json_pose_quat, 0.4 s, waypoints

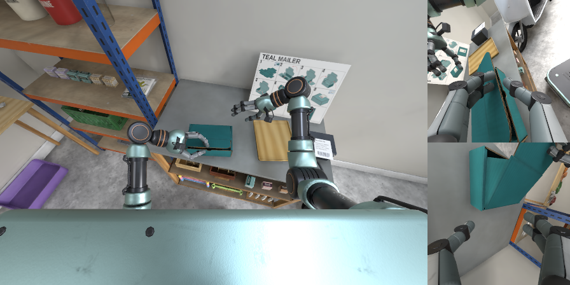R 558 -126 167, 9 71 -70, -15 70 70, 84, tips 0 -51 145, 12 50 147, -12 50 146. L 397 40 164, 7 -84 -54, -75 31 -58, 13, tips 0 16 145, 12 -14 146, -12 -15 146. Base. Head 0 60. Camera 120 -2 687, 50 0 -87, 0 -100 0
{"right": {"position": [0.558, -0.126, 0.167], "rotation": [0.069, -0.051, 0.919, 0.384], "gripper": 0.084, "thumb": [0.000, -0.051, 0.145], "index": [0.012, 0.050, 0.147], "middle": [-0.012, 0.050, 0.146]}, "left": {"position": [0.397, 0.040, 0.164], "rotation": [0.169, 0.378, -0.793, 0.448], "gripper": 0.013, "thumb": [0.000, 0.016, 0.145], "index": [0.012, -0.014, 0.146], "middle": [-0.012, -0.015, 0.146]}, "base": [0.000, 0.000, 0.000], "head": [0.001, 1.047]}

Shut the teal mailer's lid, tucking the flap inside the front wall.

{"right": {"position": [0.582, -0.045, 0.149], "rotation": [0.053, -0.166, 0.915, 0.363], "gripper": 0.085, "index": [0.012, 0.050, 0.146], "middle": [-0.012, 0.051, 0.146]}, "left": {"position": [0.380, 0.042, 0.119], "rotation": [0.164, 0.376, -0.795, 0.447], "thumb": [0.000, 0.016, 0.146], "middle": [-0.012, -0.014, 0.146]}}
